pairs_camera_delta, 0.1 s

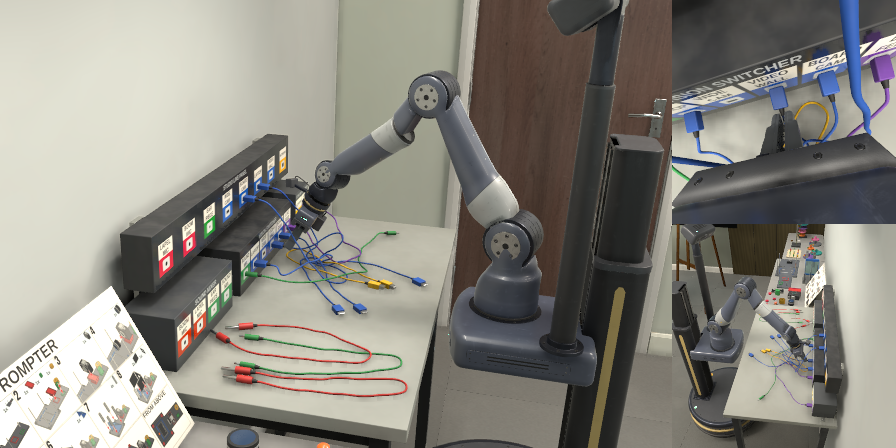R -118 51 1931, -49 77 40, 22 -33 92, 5. Base. Camera 758, 3 -94 -34

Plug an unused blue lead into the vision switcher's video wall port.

position x=+0 y=+0 z=+0 rotation rx=+0.0 ry=-0.1 rz=+0.0 grip=+26
